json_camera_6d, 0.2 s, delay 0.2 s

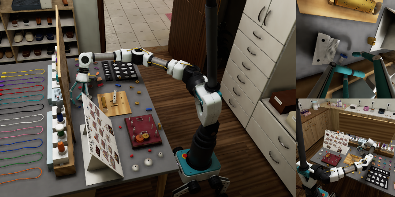R -448 30 1713, -16 96 21, -18 19 -97, 67, tips 0 53 154, 28 16 200, -29 17 200. Base. Camera 1228, 6 -74 -67
{"arm": {"position": [-0.448, 0.030, 1.713], "rotation": [0.970, 0.197, -0.139, -0.177, 0.185, -0.967], "gripper": 0.067, "thumb": [0.000, 0.053, 0.154], "index": [0.028, 0.016, 0.200], "middle": [-0.029, 0.017, 0.200]}, "base": [0.000, 0.000, 0.000]}

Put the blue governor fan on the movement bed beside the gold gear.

{"arm": {"position": [-0.453, 0.032, 1.720], "rotation": [0.958, 0.230, -0.172, -0.208, 0.143, -0.968], "gripper": 0.065, "thumb": [0.000, 0.054, 0.154], "index": [0.027, 0.015, 0.200], "middle": [-0.027, 0.016, 0.200]}, "base": [0.000, 0.000, 0.000]}
